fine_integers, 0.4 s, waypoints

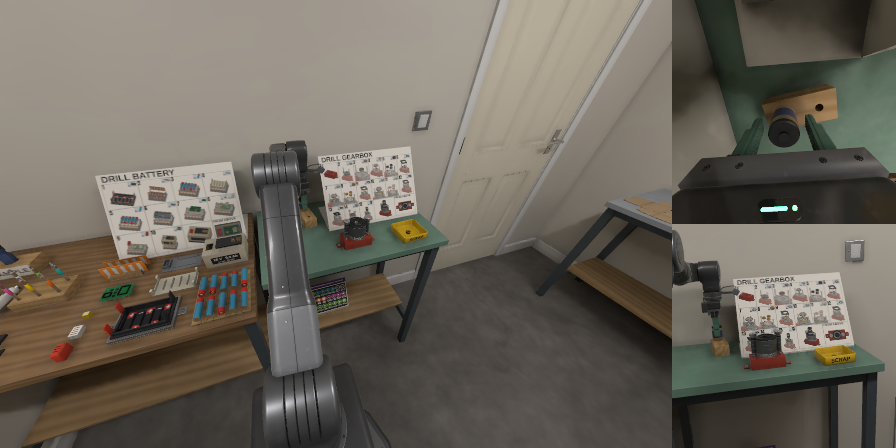R 757 -97 925, 0 0 -100, -100 -7 0, 60. Base. Camera -83 -23 1427, 78 -21 -59, -26 -97 0
75707,-9709,92522,22917,-21450,57,5976,0,0,0

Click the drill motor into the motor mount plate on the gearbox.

75698,-9701,92495,22919,-21452,62,1976,0,2,0
